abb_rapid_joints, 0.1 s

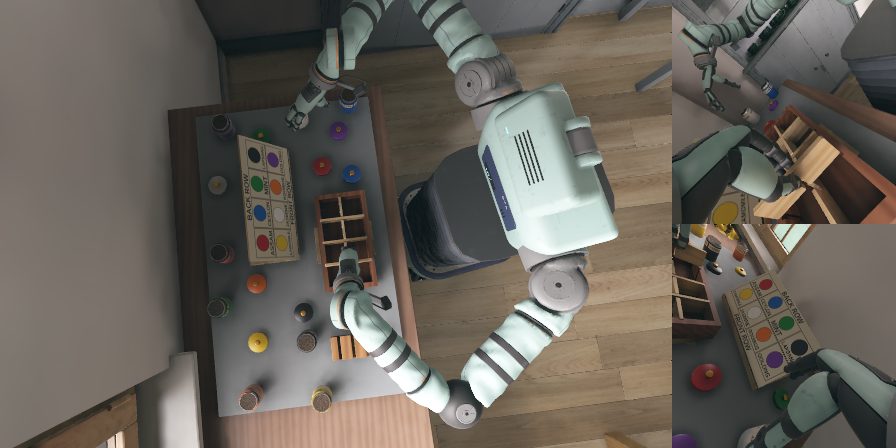R joints 43 92 -10 123 107 -80 51, 496 -302 167, 0 0 -100, 94 34 0, 81, tips 13 -10 103, 18 89 104, 3 90 105. L joints 85 56 -57 101 132 -79 -19, 499 59 109, 1 -4 -100, 17 98 -4, 1, tips 13 -31 104, 18 -45 105, 3 -45 105. Torso joints 139. Base. Camera 541 98 1105, -4 -14 -99, -96 27 0
T_ROB_R: MoveAbsJ [42.6,92.0,-9.8,123.2,106.9,-80.5,50.9], vmax, fine, tool0;
T_ROB_R: g_MoveTo 80.6;
T_ROB_R: Set_thumb [12.6,-10.3,103.3];
T_ROB_R: Set_index [17.8,89.0,104.3];
T_ROB_R: Set_middle [3.4,89.6,105.3];
T_ROB_L: MoveAbsJ [85.0,55.6,-56.7,101.2,132.4,-78.9,-18.8], vmax, fine, tool0;
T_ROB_L: g_MoveTo 1.3;
T_ROB_L: Set_thumb [13.1,-31.2,104.2];
T_ROB_L: Set_index [18.2,-45.1,105.3];
T_ROB_L: Set_middle [3.2,-45.2,105.5];
Set_torso [139.4];
Set_base [0.0,0.0,0.0];

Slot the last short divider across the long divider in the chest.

T_ROB_L: MoveAbsJ [84.8,55.3,-56.8,100.9,132.5,-78.9,-19.0], vmax, fine, tool0;
T_ROB_L: g_MoveTo 0.0;
T_ROB_L: Set_thumb [13.8,-41.3,100.9];
T_ROB_L: Set_index [17.3,-37.5,102.4];
T_ROB_L: Set_middle [3.6,-40.7,103.5];
Set_base [0.2,0.1,0.0];
